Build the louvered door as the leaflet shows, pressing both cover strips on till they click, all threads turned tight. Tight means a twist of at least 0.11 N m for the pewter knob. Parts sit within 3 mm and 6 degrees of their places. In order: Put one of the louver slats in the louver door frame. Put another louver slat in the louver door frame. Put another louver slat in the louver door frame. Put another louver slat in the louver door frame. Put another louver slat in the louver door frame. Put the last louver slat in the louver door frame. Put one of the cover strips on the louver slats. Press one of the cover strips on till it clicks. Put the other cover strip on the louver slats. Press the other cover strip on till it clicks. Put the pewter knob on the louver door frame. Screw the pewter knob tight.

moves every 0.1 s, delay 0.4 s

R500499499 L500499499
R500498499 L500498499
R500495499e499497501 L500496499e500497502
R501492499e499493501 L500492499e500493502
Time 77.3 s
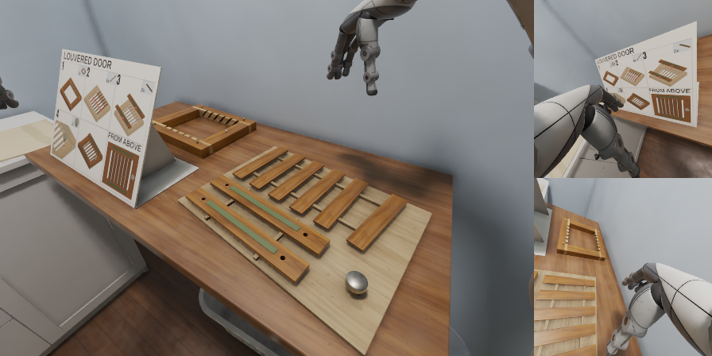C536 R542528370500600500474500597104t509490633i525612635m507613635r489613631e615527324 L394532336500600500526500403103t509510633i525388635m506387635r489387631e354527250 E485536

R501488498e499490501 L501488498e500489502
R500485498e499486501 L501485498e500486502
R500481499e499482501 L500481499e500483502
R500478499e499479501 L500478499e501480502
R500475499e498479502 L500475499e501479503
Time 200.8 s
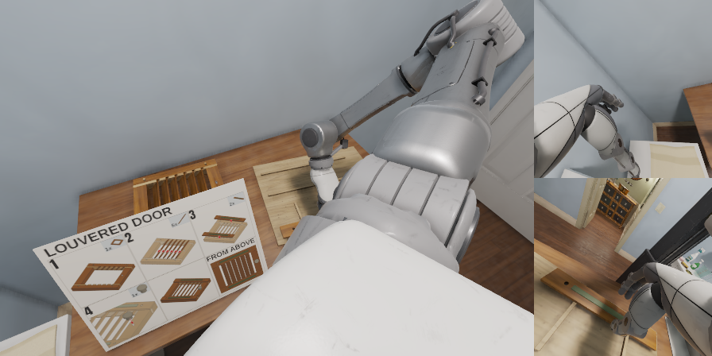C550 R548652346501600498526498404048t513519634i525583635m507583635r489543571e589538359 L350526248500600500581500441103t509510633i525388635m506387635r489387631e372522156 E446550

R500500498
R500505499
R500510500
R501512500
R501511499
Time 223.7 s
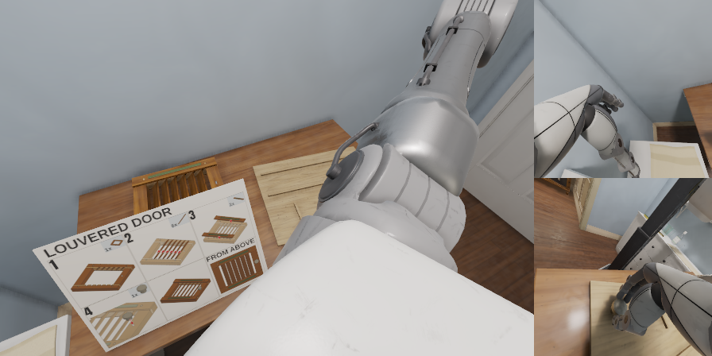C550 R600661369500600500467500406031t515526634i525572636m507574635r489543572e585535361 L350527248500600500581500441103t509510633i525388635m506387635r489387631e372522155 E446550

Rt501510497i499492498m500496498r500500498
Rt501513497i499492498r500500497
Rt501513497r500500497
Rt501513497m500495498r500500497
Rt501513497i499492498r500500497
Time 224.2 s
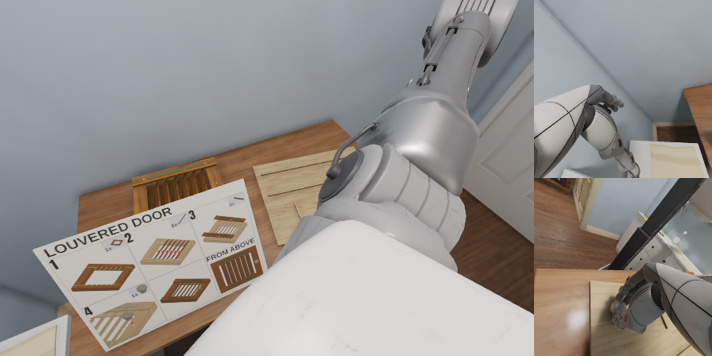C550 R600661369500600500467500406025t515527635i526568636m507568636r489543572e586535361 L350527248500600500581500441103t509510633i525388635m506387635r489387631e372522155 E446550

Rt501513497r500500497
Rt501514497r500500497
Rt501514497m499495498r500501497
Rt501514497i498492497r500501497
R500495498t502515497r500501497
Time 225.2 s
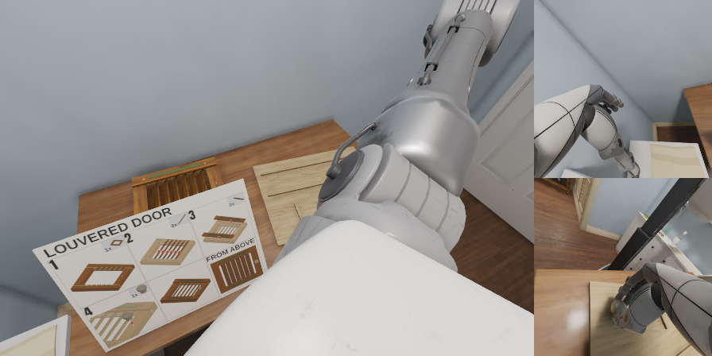C550 R599660369500600500467500406023t515529634i526567636m506568635r489545562e586535360 L350527248500600500581500441103t509510633i525388635m506387635r489387631e372522155 E446550

R488478504500485500500t501516496i499490497
R478480508500481500500t501516496
R470485513500479500500t501516496
R465490516499478500500t501516496i498490497
R460495518499477500500t501516496
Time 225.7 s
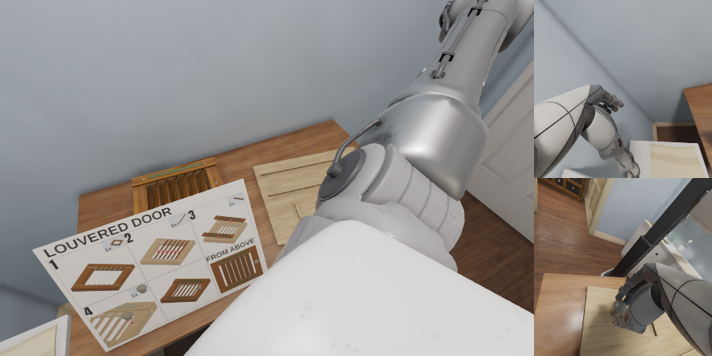C550 R598650370500600500479500402023t515529634i526568636m507568635r489546560e587527357 L349527248500600500581500441103t509510633i525388635m506387635r489387631e372522155 E446550

R458498519500476500500t501516496
R457499519500474500500t501516496
R456499519500473500500t501516496
R456498519500473500500t501516496
R456498519500472499500t501516496
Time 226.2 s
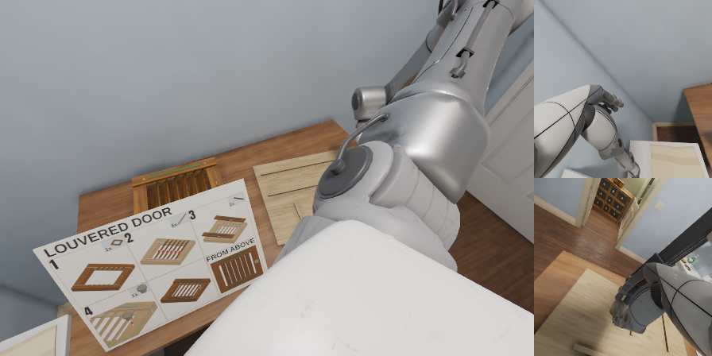C550 R580645379500600500520500402022t515529634i526567636m507568635r489546560e586524357 L350527248500600500581500441103t509510633i525388635m506387635r489387631e372522156 E446550

R456498518500471499500t501516496
R456499517500469500500t501516496e472513517
R456499516500467500500t501516496
R455498515501465500500t501516496
R454498510501464500500t501516496
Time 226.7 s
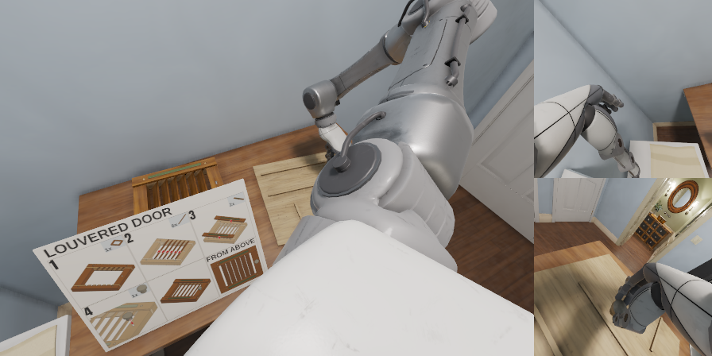C550 R557644390500600500566500425022t515529634i526567636m507568635r489546560e577531365 L350527247500600500581500441103t509510633i525388635m506387635r489387631e372522155 E446550

R453498506501463499500t501516496
R453499502500461499500t501516496
R453499499500460500500t501516496
R452499495500460500500t501516496
R453499492500460500500t501516496e473502507
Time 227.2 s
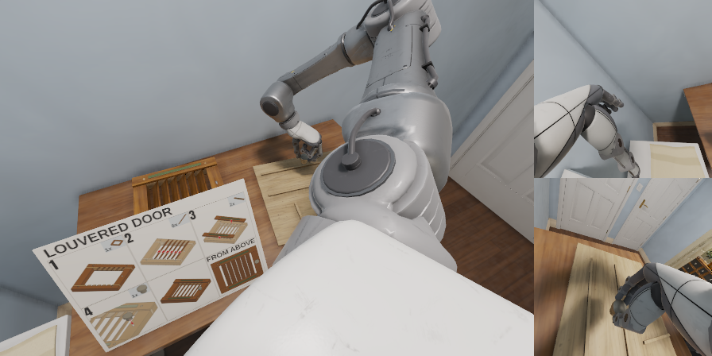C550 R533644398500600500598500479022t515529634i526567636m507568635r489546560e564536372 L350526247500600500581500441103t509510633i525388635m506387635r489387631e373522155 E446550

R454499489500459500500t501516496
R454499486500458500500t501516496
R455500484500458500500t501516496
R455500483500457501500t501516496
R456499482500456501500t501516496
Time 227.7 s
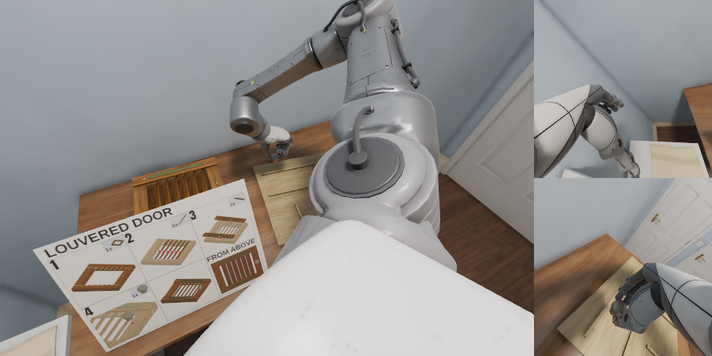C550 R507644398500600500586500551022t515529634i526567636m507568635r489546560e551539377 L350527247500600500581500441103t509510633i525388635m506387635r489387631e373522155 E446550

R457499482500455500500t501516496e488497501
R458500483500454500500t501516496e491494501
R459500484499453500500t501516496e495496500
R464501486499451501500t501516496e499495499
R472502488499452501500t501516496
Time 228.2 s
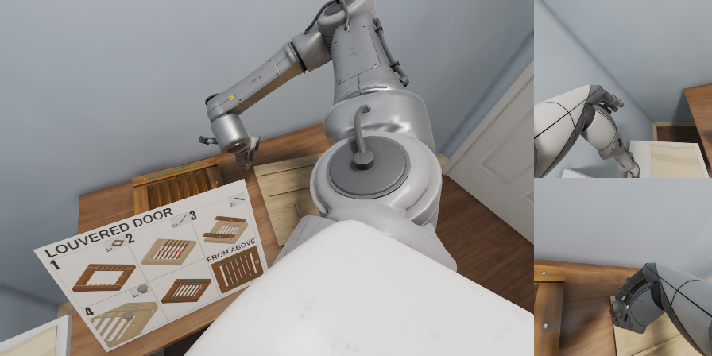C550 R484644391500600500530499595022t515529634i526567636m507568635r489546560e543539378 L350527247500600500581500441103t509510633i525388635m506387635r489387631e373522155 E446550

R479504490499459501500t501516496
R484508492499467501500t501516496
R490512495499478501500t501516496
R495513496499487501500t501516496
R499509497499493501500t501516496
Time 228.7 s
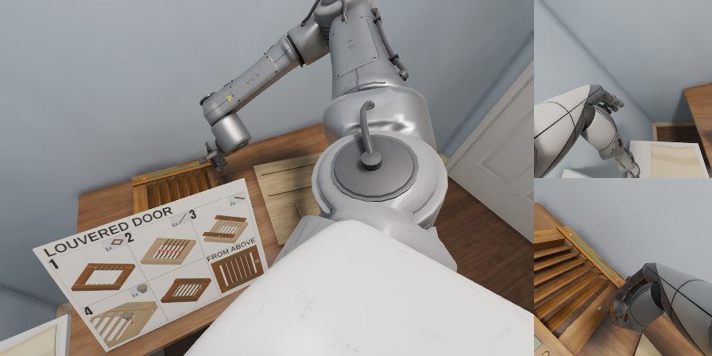C550 R463643384501600501446500584022t515529634i526567636m507568635r489546560e541535378 L350526247500600500581500441103t509510633i525388635m506387635r489387631e373522155 E446550

Rt501516496i498489497
R503500498500500500500t501516496
R502499498t501516496
R501499499t501516496
Rt501516496
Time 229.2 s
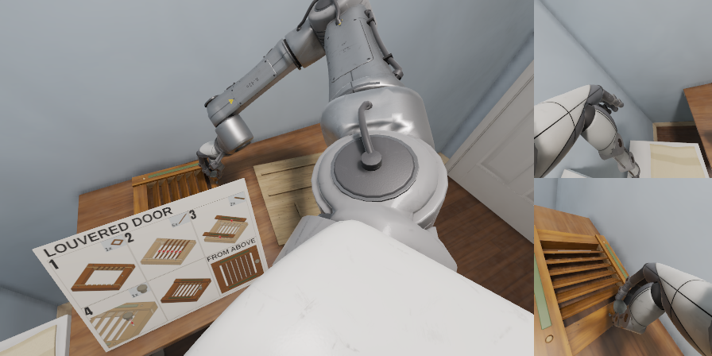C550 R457649382500600500418500558022t515529634i526567636m507568635r489546560e539536378 L350526247500600500581500441103t509510633i525388635m506387635r489387631e373522155 E446550

Rt501516496
Rt501516496
Rt501516496
Rt501516496
Rt501516496
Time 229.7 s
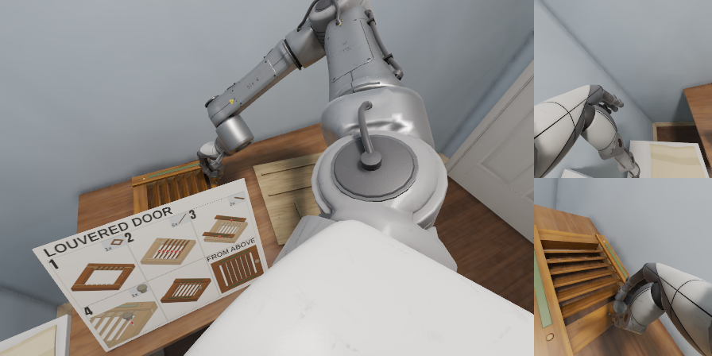C550 R457649382500600500418500558022t515529634i527567636m507568635r489546560e539536379 L350526247500600500581500441103t509510633i525388635m506387635r489387631e373522155 E446550

R500502499t501516496
R499505500t501516496
R500504500t501516496
R500503500t501516496i497489496
R501503499t501516496
R501503498t501516496
R501502499t501516496
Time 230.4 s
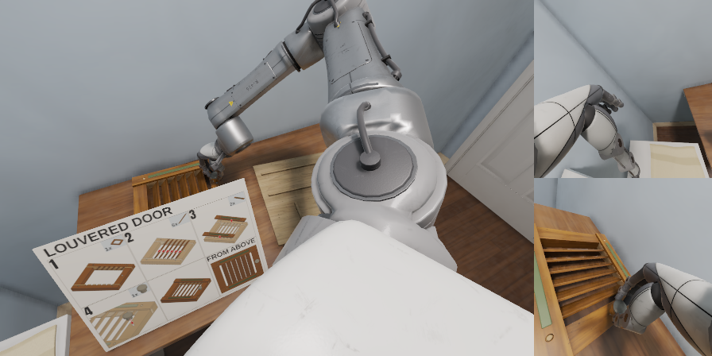C550 R457651382500600500418500558022t515529634i527567636m507568635r489546560e538537379 L350526247500600500581500441103t509510633i525388635m506387635r489387631e373522155 E446550

R501502499t501516496
Rt501516496
Rt501516496
Rt501516496
Rt501516496
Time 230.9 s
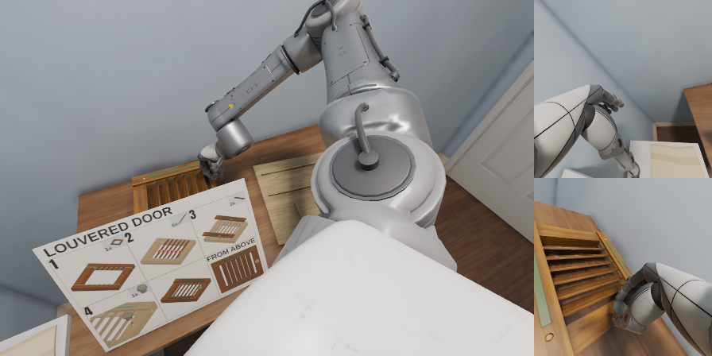C550 R457652382500600500418500558022t515529634i525567636m507568635r489546560e537539379 L350526247500600500581500441103t509510633i525388635m506387635r489387631e373522155 E446550

R500499499t501516496i499490497
R500501499t501515496m500495498
R501503500500502500500t501515496
R501502500500510500500t501514497
R500500499500521500500t501514496i498491497e491509501
R501500499500534500500t501514497m500496499 Le499500501
R501500499500544500500t501514497
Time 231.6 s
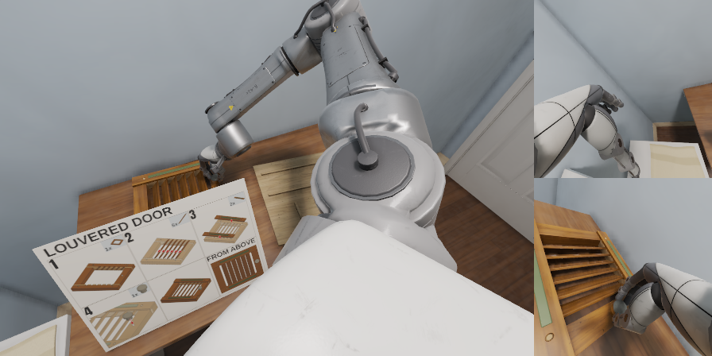C550 R457653382500600500419500558023t515529634i526567636m507568635r489546560e537539379 L350526247500600500581500441103t509510633i525388635m506387635r489387631e373522155 E446550

R501500499500549500500t501514497
R501500499501549500500t501514497i498492498
R501500499501549499500t501514497
R501500499500549499500t501514497
R501501499500550499500t501514497
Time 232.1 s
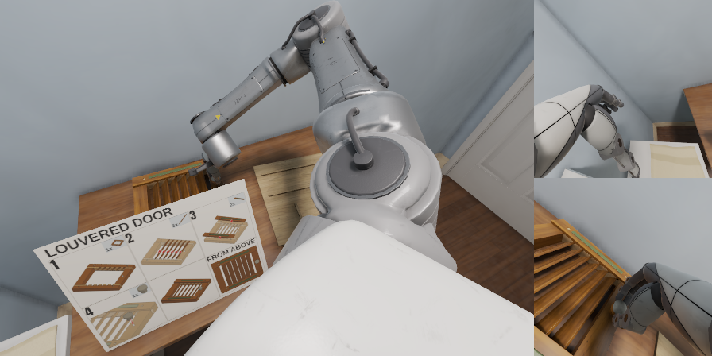C550 R457654383500600499462500593023t515528634i526566636m507567635r489546560e531545380 L350527247500600500581500441103t509510633i525388635m506387635r489387631e373522155 E446550

R501500499500549499500t501514496
R501500499500549499500t501514496
R501500499500550500500t501514497
R501500498500550500500t501514497m500496498
R501500498500549500500t501514497
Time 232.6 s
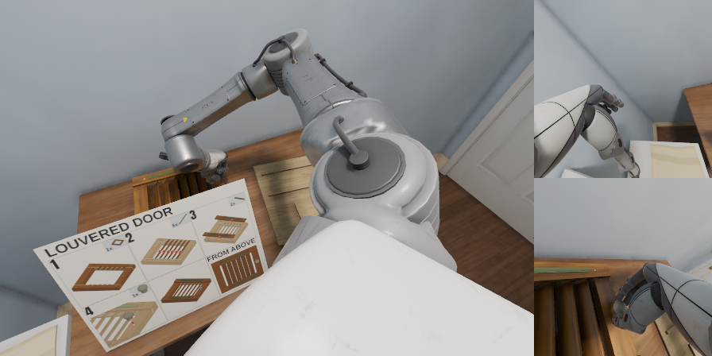C550 R458654383500600500551500586023t515528635i525567636m507568635r489546560e516556378 L350527247500600500581500441103t509510633i525388635m506387635r489387631e373522155 E446550

R501500499500549500500t501514497
R501500499500547500500t500514497
R501500499499539500500t500513497
R501500499499529501500t500513497
R501500499500516501500t500513497
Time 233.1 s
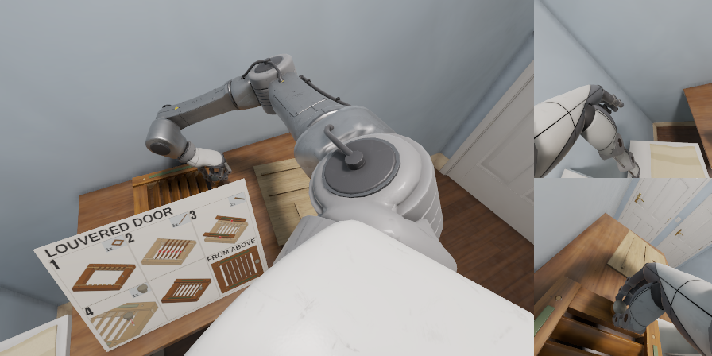C550 R458654382500600501599500512023t515528634i525567636m507568635r489546560e508566375 L350527247500600500581500441103t509510633i525388635m506387635r489387631e373522155 E446550

Rt500514497
Rt500513497
Rt500513497
Rt500510498i499493498m500497499
R499500499500499500500t500503499i500498499m500499499
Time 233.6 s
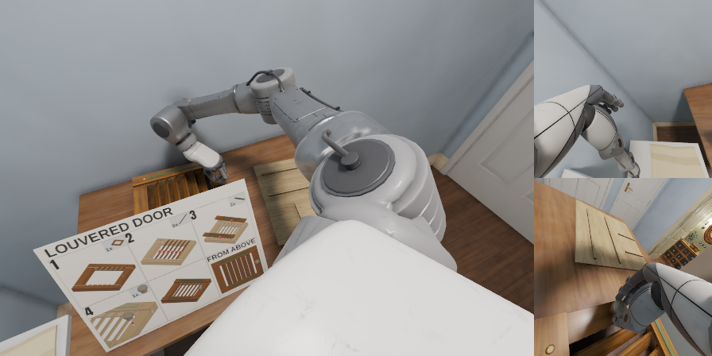C550 R458654382500600500592500460023t515528634i525567636m507568635r489546560e508573374 L350527247500600500581500441103t509510633i525388635m506387635r489387631e373522155 E446550

R498500499500497500500t500499500i500501500m500501500
R499500499500495500500
R499499499500491500500t500498500i499500500
R500499499500483500500i499500500m500501500
R500499499500475501500t499497500i499502500m500503500
R500499499500462501500t499495500i500507499m500508500r500499503
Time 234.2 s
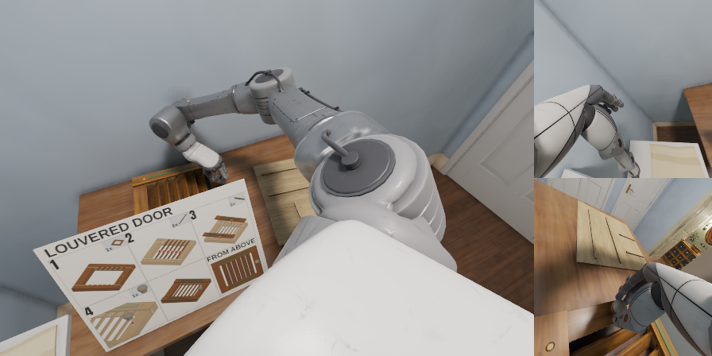C550 R458654382500600500593500462025t515528634i526569636m507570635r489546560e508573374 L350527247500600500581500441103t509510633i525388635m506387635r489387631e373522155 E446550

R501499499500451500500t499494500i500510498m500511500r500498506
R501499499501447500500t499497500m500507500r500498508
R501498499501446500500i500503500m500502500r500498507
R501498499500446500500t500501500r500499505
R502499500500446500500r500500503
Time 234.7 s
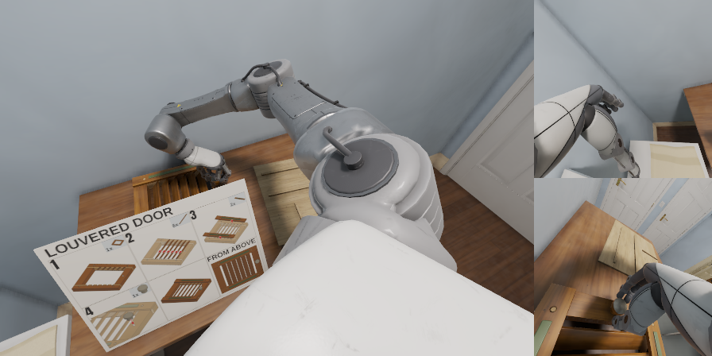C550 R458655382500600500599501510035t514524634i525575636m507575635r489546561e508569374 L350527247500600500581500441103t509510633i525388635m506387635r489387631e373522155 E446550

R502499500501446500500i500499500
R501499500501446500500r500500501
R501498499500447500500e529477504
R501499499500447500500
R501499500500446501500
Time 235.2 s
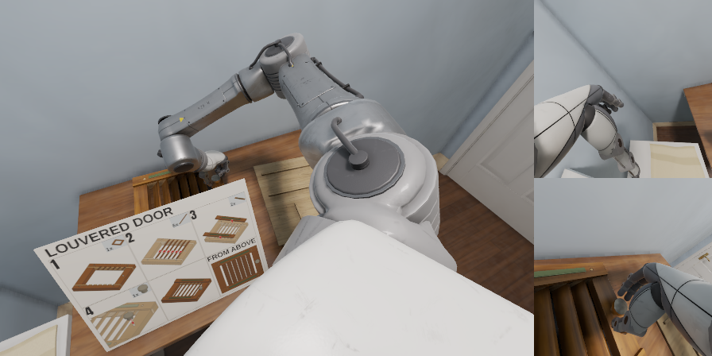C550 R458655382500600500543500590041t514522634i525580636m507579635r489543570e515558378 L350527247500600500581500441103t509510633i525388635m506387635r489387631e373522155 E446550

R502499500499448501500
R502498500499457501500
R501498501499469501500e508487499
R501498501499484502500
hold
